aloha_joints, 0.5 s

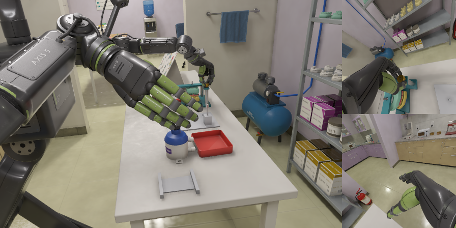R joints 93 80 -62 142 55 -106 141, 418 -344 328, 73 18 -66, 24 -97 0, 96, tips 15 -12 123, 21 106 124, 4 106 125, -13 107 122, -28 104 102. L joints 84 48 -83 73 55 -66 56, 650 367 122, 3 -1 -100, -91 -42 -2, 17, tips 21 -29 124, 19 -63 125, 2 -58 125, -9 -40 68, -21 -39 61. Torso joints 435. Base. Camera 355 -784 497, 9 91 -41, 99 -13 -6
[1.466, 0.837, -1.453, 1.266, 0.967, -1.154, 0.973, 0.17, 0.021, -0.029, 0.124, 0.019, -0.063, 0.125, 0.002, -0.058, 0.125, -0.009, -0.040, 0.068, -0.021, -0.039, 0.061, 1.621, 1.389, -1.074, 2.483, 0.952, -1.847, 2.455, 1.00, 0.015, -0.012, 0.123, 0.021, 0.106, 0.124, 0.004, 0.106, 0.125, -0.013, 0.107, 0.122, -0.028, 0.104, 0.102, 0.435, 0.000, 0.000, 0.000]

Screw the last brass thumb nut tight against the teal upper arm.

[1.466, 0.836, -1.453, 1.264, 0.967, -1.153, 0.971, 0.02, 0.013, -0.043, 0.120, 0.023, -0.052, 0.122, 0.007, -0.055, 0.122, -0.010, -0.040, 0.068, -0.021, -0.039, 0.061, 1.620, 1.388, -1.074, 2.483, 0.952, -1.847, 2.455, 1.00, 0.015, -0.012, 0.123, 0.021, 0.106, 0.124, 0.004, 0.106, 0.125, -0.013, 0.107, 0.122, -0.028, 0.104, 0.102, 0.435, 0.000, 0.000, 0.000]
